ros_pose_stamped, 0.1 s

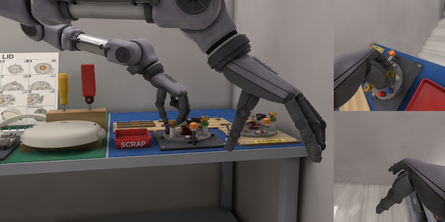R 622 -8 113, 0 0 -100, 100 0 0, 96, tips 15 -12 123, 26 105 124, 5 106 125, -16 106 122, -40 102 103. L 346 407 59, 0 -1 -100, -100 1 0, 19, tips 15 -29 124, 22 -63 125, 5 -63 125, -12 -42 57, -27 -39 52. Base. Camera 627 -523 253, -30 94 -17, 95 30 -1
right_pose: {position: {x: 0.6225, y: -0.0085, z: 0.1130}, orientation: {x: -0.707, y: -0.707, z: 0.000, w: 0.000}}
right_gripper: {position: 0.0960}
right_thumb: {thumb_x: 0.0150, thumb_y: -0.0120, thumb_z: 0.1231}
right_index: {index_x: 0.0259, index_y: 0.1054, index_z: 0.1244}
right_middle: {middle_x: 0.0050, middle_y: 0.1063, middle_z: 0.1253}
right_ring: {ring_x: -0.0161, ring_y: 0.1062, ring_z: 0.1217}
right_little: {little_x: -0.0397, little_y: 0.1020, little_z: 0.1032}
left_pose: {position: {x: 0.3460, y: 0.4073, z: 0.0585}, orientation: {x: 0.703, y: -0.711, z: 0.001, w: 0.004}}
left_gripper: {position: 0.0189}
left_thumb: {thumb_x: 0.0149, thumb_y: -0.0292, thumb_z: 0.1240}
left_index: {index_x: 0.0219, index_y: -0.0632, index_z: 0.1251}
left_middle: {middle_x: 0.0050, middle_y: -0.0630, middle_z: 0.1250}
left_ring: {ring_x: -0.0117, ring_y: -0.0421, ring_z: 0.0565}
left_little: {little_x: -0.0275, little_y: -0.0389, little_z: 0.0516}
base: {forward: 0.0000, left: 0.0000, turn_left: 0.000}

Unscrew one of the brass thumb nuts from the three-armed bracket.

right_pose: {position: {x: 0.6224, y: -0.0083, z: 0.1130}, orientation: {x: -0.707, y: -0.707, z: 0.000, w: 0.000}}
left_pose: {position: {x: 0.3461, y: 0.4074, z: 0.0585}, orientation: {x: 0.850, y: -0.527, z: 0.001, w: 0.000}}
left_gripper: {position: 0.0043}
left_thumb: {thumb_x: 0.0166, thumb_y: -0.0407, thumb_z: 0.1211}
left_index: {index_x: 0.0209, index_y: -0.0560, index_z: 0.1230}
left_middle: {middle_x: 0.0050, middle_y: -0.0571, middle_z: 0.1223}
left_ring: {ring_x: -0.0116, ring_y: -0.0421, ring_z: 0.0564}
left_little: {little_x: -0.0272, little_y: -0.0389, little_z: 0.0515}
base: {forward: -0.0001, left: 0.0000, turn_left: 0.000}
